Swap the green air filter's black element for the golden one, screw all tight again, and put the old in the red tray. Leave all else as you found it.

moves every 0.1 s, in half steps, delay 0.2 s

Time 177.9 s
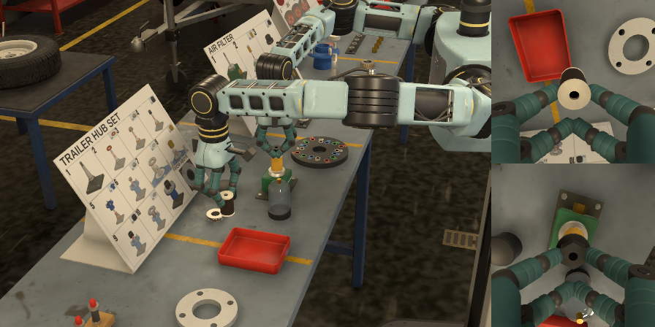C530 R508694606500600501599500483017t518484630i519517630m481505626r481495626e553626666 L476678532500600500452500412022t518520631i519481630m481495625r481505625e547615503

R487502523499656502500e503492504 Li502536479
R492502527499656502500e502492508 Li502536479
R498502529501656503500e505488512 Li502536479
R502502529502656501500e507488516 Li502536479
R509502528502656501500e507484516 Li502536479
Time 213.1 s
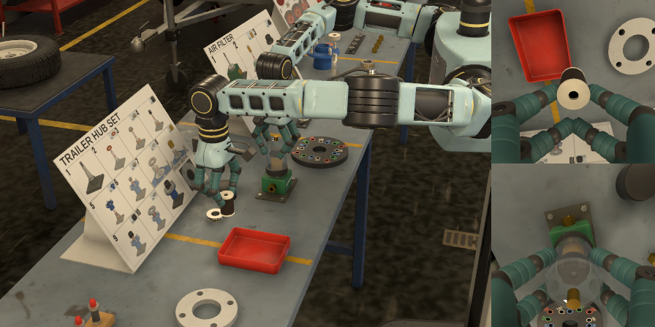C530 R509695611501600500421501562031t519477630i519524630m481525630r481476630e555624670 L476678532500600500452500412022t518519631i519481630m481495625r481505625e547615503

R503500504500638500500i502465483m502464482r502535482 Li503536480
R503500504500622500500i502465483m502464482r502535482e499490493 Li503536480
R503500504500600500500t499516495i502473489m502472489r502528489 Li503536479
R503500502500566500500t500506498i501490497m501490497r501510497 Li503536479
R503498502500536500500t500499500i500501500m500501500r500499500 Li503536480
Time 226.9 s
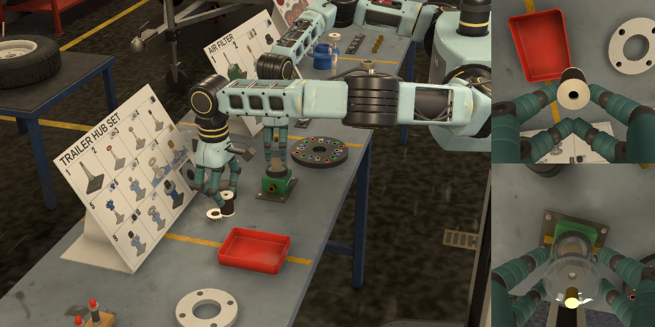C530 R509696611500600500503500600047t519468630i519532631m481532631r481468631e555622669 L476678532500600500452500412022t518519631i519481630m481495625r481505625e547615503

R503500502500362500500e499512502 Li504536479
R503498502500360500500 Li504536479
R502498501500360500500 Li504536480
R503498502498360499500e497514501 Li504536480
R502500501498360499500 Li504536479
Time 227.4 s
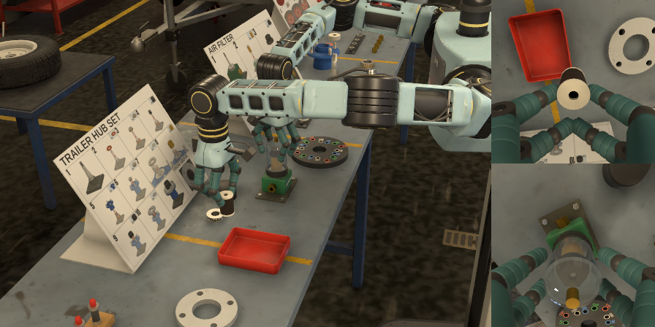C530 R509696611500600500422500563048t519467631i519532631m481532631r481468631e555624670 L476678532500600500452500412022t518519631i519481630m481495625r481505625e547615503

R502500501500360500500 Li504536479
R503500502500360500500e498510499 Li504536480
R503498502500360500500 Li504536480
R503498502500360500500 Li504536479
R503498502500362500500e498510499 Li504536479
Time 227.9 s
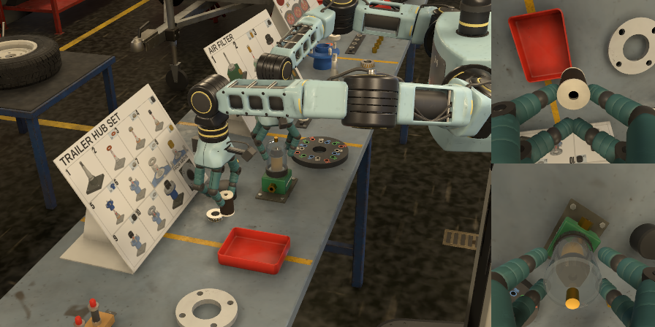C530 R509696611500600500405500470048t519468631i519532631m481532631r481468631e555627671 L476678532500600500452500412022t518519631i519481630m481495625r481505625e547615503

R502500501500362500500 Li504536480
R502500501500362500500e499504497 Li504536480
R502500501500360500500 Li504536479
R503498502500360500500 Li504536479
R503498502500360500500 Li504536480
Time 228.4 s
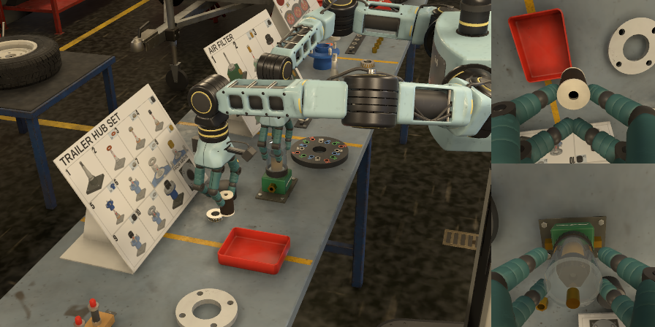C530 R509696611500600500472500404048t519468631i519532631m481532631r481468631e554629671 L476678532500600500452500412022t518519631i519481630m481495625r481505625e547615503

R503498502500360500500e497506496 Li504536480
R503500502500368500500 Li504536479
R502500501500384500500 Li504536479
R503500502500412500500t500510500i500490500m500490500r500510500 Li504536479
R502498501500444500500t500507499i500490499m500490499r500510499 Li504536480
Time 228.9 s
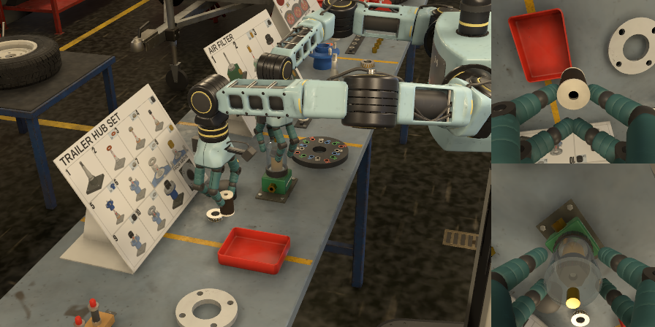C530 R509696611500600500564500423048t519468631i519532631m481532631r481468631e554630672 L476678532500600500452500412022t518519631i519481630m481495625r481505625e547615503

R503498504499470502500t500504500i500497500m500497500r500504500 Li504536480
Rt500502500i500498500m500498500r500503500 Li504536479
Rt500512497i500483495m500482495r500518495 Li504536479
R502498501500500500500t500521493i500469488m500469488r500531488 Li504536479
Li504536480
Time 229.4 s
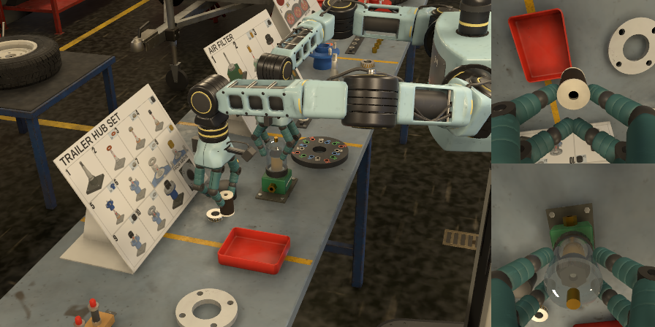C530 R509696611500600500590500456037t519474631i519527631m481527631r481473631e555631672 L476678532500600500452500412022t518519631i519481630m481495625r481505625e547615503

Rt500519493i500470488m500469487r500530487 Li504536480
R503498502500504500500 Li504536479
R503498502500528500500 Li504536479
R503498502500558500500e498492495 Li504536479
R503498502500590500500 Li504536480
R503498502502614501500t499520493i500468486m500467485r500532486 Li504536480
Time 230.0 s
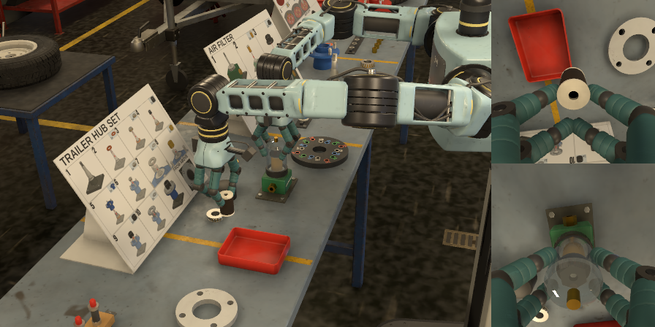C530 R509696611500600500588500452032t519477630i519524631m481525631r481476631e554631672 L476678532500600500452500412022t518519631i519481630m481495625r481505625e547615503

R503498502502628501500t499520492i500467485r500533485 Li504536479
R503498502500636500500r500532485e498494495 Li504536479
R502498501500638500500i500468485 Li504536479
R502498501500638500500 Li504536480
R502498501500638500500e498492492 Li504536480
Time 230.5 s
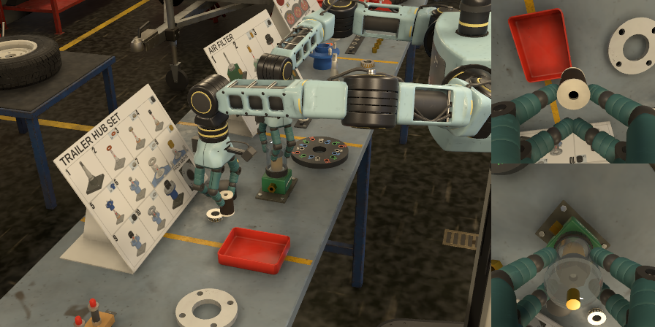C530 R509696611500600500531500405031t519477630i519524630m481524631r481476631e554630672 L476678532500600500452500412022t518519631i519481630m481495625r481505625e547615503

R502498501500638500500i500467485m500466484r500533485 Li504536479
R502498501500638500500 Li504536479
R502498501500638500500e500492496 Li504536479
R503498502500638500500 Li504536480
R503498504500636500500 Li504536480
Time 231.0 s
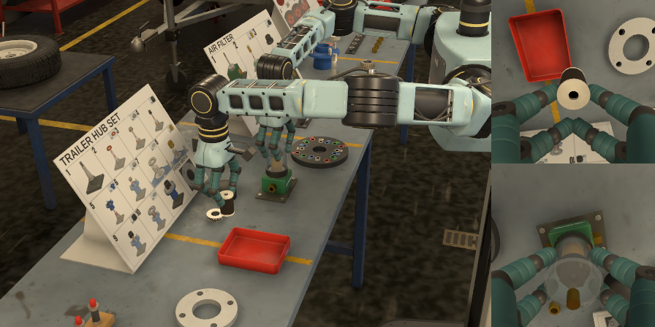C530 R509697611500600500439500421031t519477630i519524630m481524631r481476631e554628671 L476678532500600500452500412022t518519631i519481630m481495625r481505625e547615503

R503498504500636500500e500488496 Li504536479
R503498504500638500500 Li504536479
R503498502500638500500 Li504536479
R503498502500638500500 Li504536480
R503498502500638500500e499490493 Li504536480
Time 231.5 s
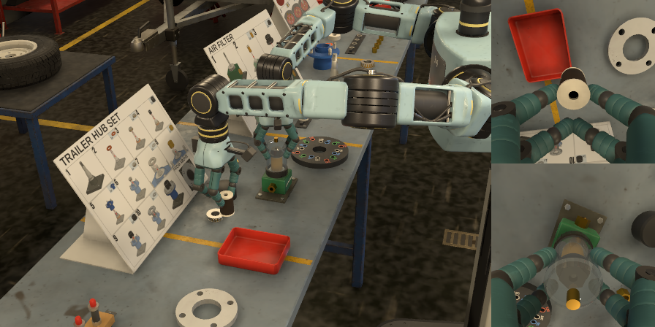C530 R509697611500600500400500505031t519477630i519524630m481524631r481476631e555626671 L476678532500600500452500412022t518519631i519481630m481495625r481505625e547615503

R503498502500638500500t499521492r501534484 Li504536479
R503498502499638502500 Li504536479
R503498504499634502500e499486493 Li504536479
R503498504499622502500 Li504536480
R503498504500606500500 Li504536480
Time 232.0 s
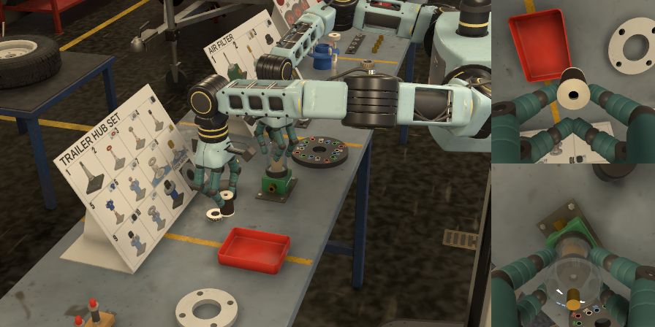C530 R509697611500600500448500586031t519477630i519524630m481524631r481476631e555624670 L476678532500600500452500412022t518519631i519481630m481495625r481505625e547615503

R503498502500582500500 Li504536479
R503498502500562500500 Li504536479
R503496502500538500500 Li504536479
Rt500522492m501465483r501533484 Li504536480
Rt500524491i501466484m501464482r501534483 Li504536480
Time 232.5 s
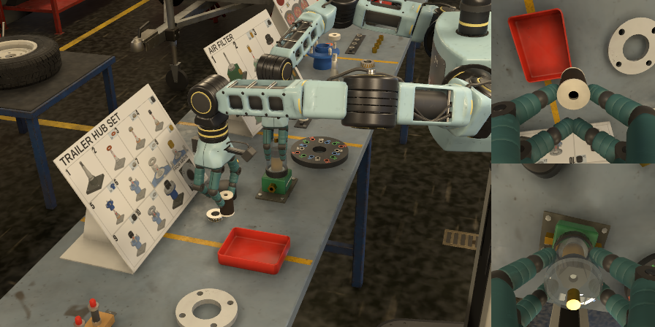C530 R509697611500600500515500599032t518476630i519524630m481525631r481477631e555622669 L476678532500600500452500412022t518519631i519481630m481495625r481505625e547615503

Ri501466483m501463481r501534483 Li504536479
Ri501466483m501463481r501534483 Li504536479
Ri501466483m501463481r501534483 Li504536479
Rt500512496i500482493m500480493r500519493 L511502509i504536480
R503498502499508502500t500499500i500500501m500501500r500501500 L524512523i504536480
R503496502499506502500t500498500i500502500m500502500r500498500 L540530539i504536479
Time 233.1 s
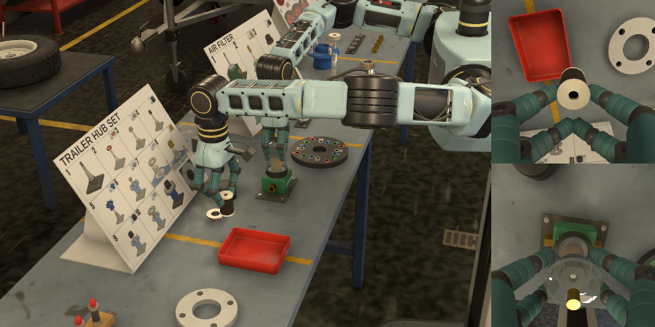C530 R509697611500600500519500598032t518475630i519523630m481525631r481477631e555622669 L476678532500600500452500412022t518519631i519481630m481495625r481505625e547615502

R503496504500504500500t500496500i500504500m500504500r500496500 L556548556i504536479
R503486504500504500500t500490500i500510500m500509500r500488500 L562572562i504536479
R502468501500508500500t500476500i500525499m500522500r500474499 L557592557i504536480
R502444501500508500500t500476500i500527500m500524500r500471499 L545608546i504536480e487548499
R502426501t501485500i500518500m500518500r500482500 L530618528i504536479e484554505
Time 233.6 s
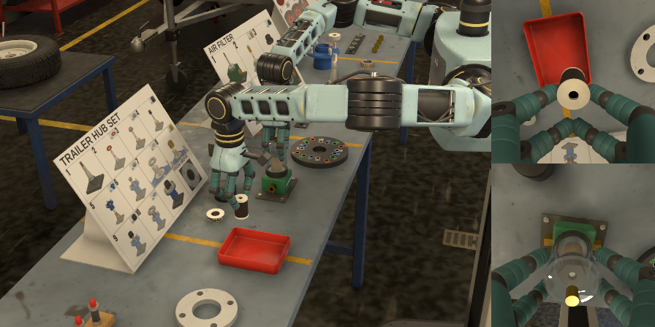C530 R509696611500600500521500598048t518467631i519531631m481532631r481468631e555622669 L485687541500600500452500412022t518519631i519481630m481495625r481505625e548615501

R506410506r500493500 L517612514i504536479
R514396512500500500500e519450511 L510596506i504536479
R533394527500498500500 L505572503i504536479
R557404550500496500500 L503548502i504536479
R577424571 L503530502t500486495i502520492m500510495r500490495
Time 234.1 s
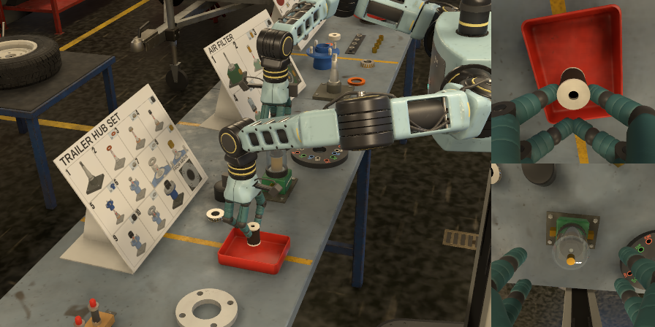C530 R509679612500600500524500597090t519447631i519553631m481553631r481446631e557615671 L489709546501600500452500412022t518519631i519481630m481495625r481505625e545624501

R590448585501496498500 L503516502t500499500i500500501m500499500r500499500
R587466583501496498500 Lt500502500i500498500m500498500r500502500
R572480568 Lt500504500i500497500m500496500r500504500
R552488547 Lt500510500i500490499m500486502r500515502
Lt500513500i500488500m500482504r500519504
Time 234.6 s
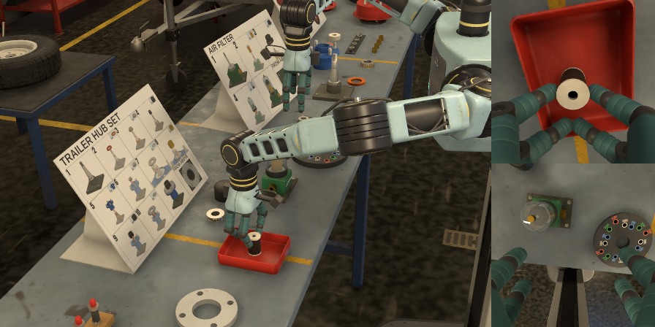C530 R524666626499600500521501598090t519447631i519553631m481553631r481447631e568607687 L489714546500600500452500412027t518521631i519478631m481492626r481507626e544628502

Lt500507500i500493500m500482504r500518504
Lm500488503r500512503
Lt500499500m500492501r500507501
Lm500496501r500504501
hold
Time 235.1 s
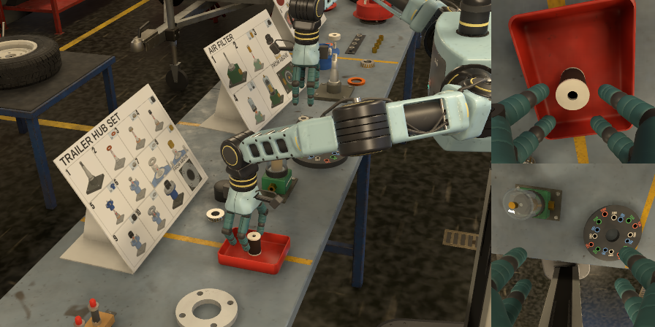C530 R529665630500600500521500598090t519447631i519553631m481553631r481447631e573607693 L489715546500600500452500412047t518532631i519469631m481473630r481528630e544628502

Lm500498500
Lm500499500r500501500
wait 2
L502480501t500512500i500488500m500488500r500513500
L502460501t500522500i500478500m500478500r500522500
L502436501
L504420500
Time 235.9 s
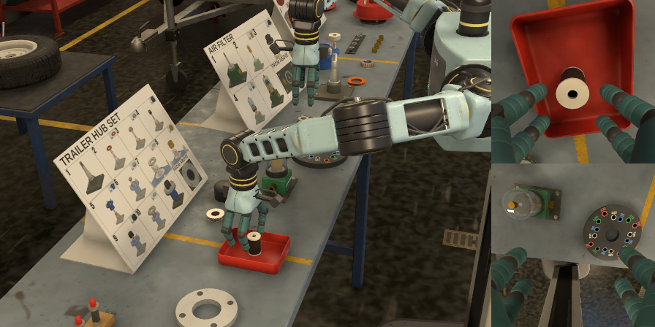C530 R529665630500600500521500598090t519447631i519553631m481553631r481447631e573607693 L489713546500600500452500412058t518538631i519464631m481464631r481536631e544627502

L504400500
L508388498
R502500501 L516380493
L526380487r500501500
L541388479e536458468
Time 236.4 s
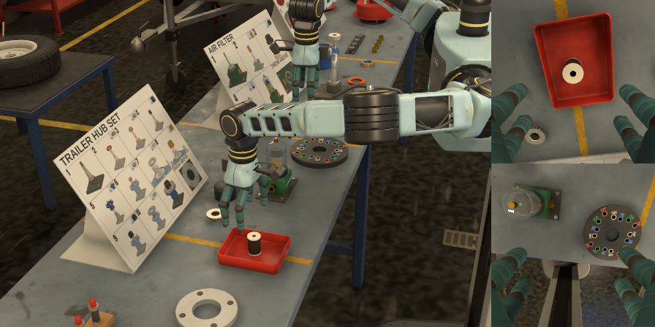C530 R529665630500600500521500598090t519447631i519553631m481553631r481447631e573607693 L489695546500600500452500412090t518553631i519447631m481448631r481552631e547621499

L549402474e541464463
L549424474
L541448479
L527470488
hold
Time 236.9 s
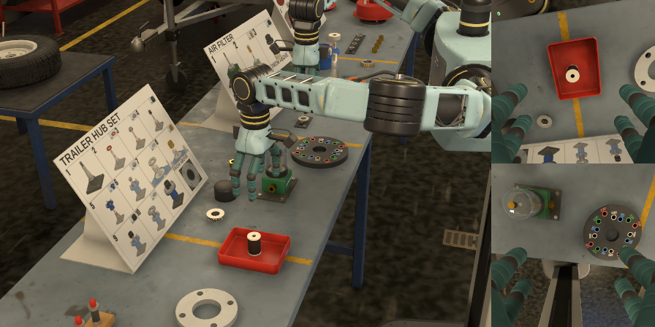C530 R529665630500600500521500598090t519447631i519553631m481553631r481447631e573607693 L497675541499600500452500412090t518553631i519447631m481448631r481553631e555613492

hold
hold
L503498499
hold
hold
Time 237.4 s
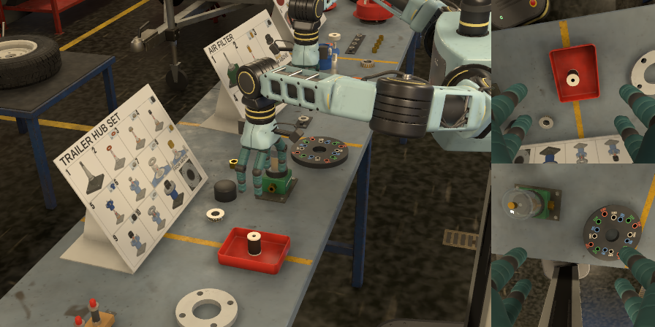C530 R529665630500600500521500598090t519447631i519553631m481553631r481447631e573607693 L499673540500600500452500412090t518553631i519447631m481448631r481553631e557612490

hold
hold
hold
hold
hold
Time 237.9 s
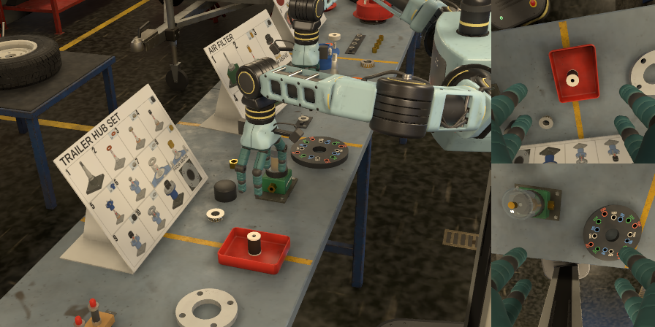C530 R529665630500600500521500598090t519447631i519553631m481553631r481447631e573607693 L499673540500600500452500412090t518553631i519447631m481448631r481553631e557612490

done
